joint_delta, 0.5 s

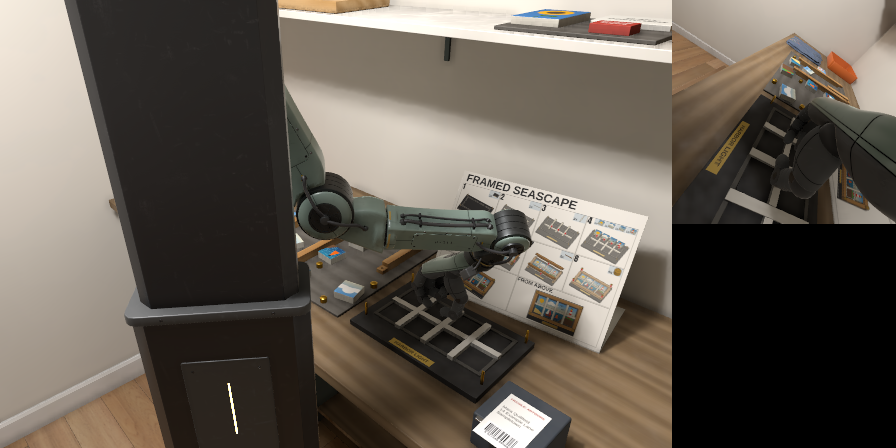R joints 94 18 67 26 -112 -125, 119 -397 73, -6 6 -100, 80 60 -1, 11, tips 22 35 129, 23 77 130, 8 52 89, -13 48 79. Torso joints 826. Base. Camera -776 -137 782, 88 -5 -47, -7 -100 -3

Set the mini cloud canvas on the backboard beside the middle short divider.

R500501498500500500550t500463521i496540519m500500500r500500500 B500500500
